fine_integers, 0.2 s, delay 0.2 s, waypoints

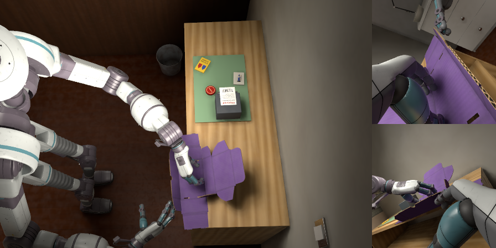R 509 -273 802, 12 95 -28, 95 -2 33, 119, tips 22 -14 152, 30 130 153, 6 131 154. L 700 -127 825, 55 -2 -84, -8 99 -7, 55, tips 20 -21 153, 30 -95 155, 6 -96 155. Base. Camera 687 -597 2393, -2 42 -91, 100 -2 -3
50861,-27303,80190,-13147,-16497,-13452,11900,2176,-1403,15180,2959,12993,15333,560,13055,15443,70045,-12743,82453,-1228,25624,-606,5466,2028,-2060,15298,2975,-9527,15476,586,-9604,15477,0,0,0

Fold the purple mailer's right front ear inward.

51247,-29521,79695,-12640,-17187,-13216,11900,2125,-1383,15189,2922,12939,15344,582,13083,15425,70186,-12601,80397,-1184,25799,-666,6130,2925,-1588,15395,3183,-9943,15545,508,-9612,15482,90,30,1
